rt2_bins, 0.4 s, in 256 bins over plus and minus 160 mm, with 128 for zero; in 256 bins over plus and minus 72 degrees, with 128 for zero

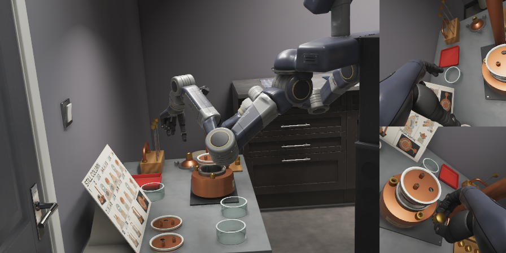R 503 64 186, 4 3 -100, 79 61 5, 16, tips 15 32 124, 24 64 125, 5 63 124, -10 43 56, -22 42 51. L 513 341 294, 0 0 -100, -97 26 0, 96, tips 15 12 123, 24 -105 125, 6 -106 126, -10 -40 66, -21 -39 59. Base. Camera -786 1442 753, 72 -65 -24, -68 -73 -8

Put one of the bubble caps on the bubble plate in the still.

0 121 190 141 128 128 124 251 128 126 129 128 130 128 129 129 129 128 128 128 128 128 128 128 128 128 128 128 128 1 128 128 128 128 128 128 128 128 128 128 128 128 128 128 128 128 128 128
